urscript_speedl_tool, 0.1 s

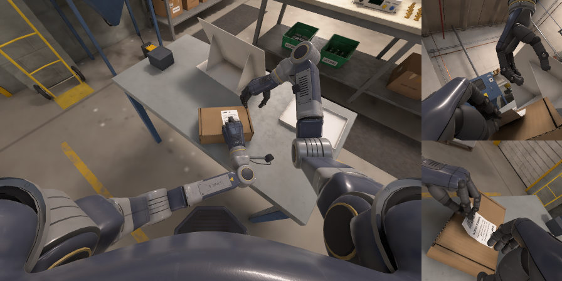R 180 504 458, 0 100 0, -100 0 4, 45, tips 15 17 124, 21 76 125, 4 77 125, -12 77 122, -27 79 109. L 93 541 390, -7 56 83, 17 83 -54, 0, tips 14 -39 123, 23 -48 125, 4 -50 125, -10 -43 56, -22 -42 51. Base. Head 0 60. Camera 1454, 0 87 49, 100 0 0

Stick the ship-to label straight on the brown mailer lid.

speedl(in_tool([0.027, 0.219, 0.061, 0.00, 0.00, 0.00]), a=5) # right
rq_move(136) # right
set_thumb([0.000, 0.000, 0.000]) # right
set_index([0.000, 0.000, 0.000]) # right
set_middle([0.000, 0.000, 0.000]) # right
set_ring([0.000, 0.000, 0.000]) # right
set_little([0.000, 0.000, 0.000]) # right
speedl(in_tool([-0.008, 0.032, 0.012, -0.15, -0.03, 0.02]), a=5) # left
rq_move(255) # left
set_thumb([0.000, 0.000, 0.000]) # left
set_index([0.000, 0.000, 0.000]) # left
set_middle([0.000, 0.000, 0.000]) # left
set_ring([0.000, 0.000, 0.000]) # left
set_little([0.000, 0.000, 0.000]) # left
set_base([0.000, 0.000, 0.00])
set_head([0.00, 0.00])
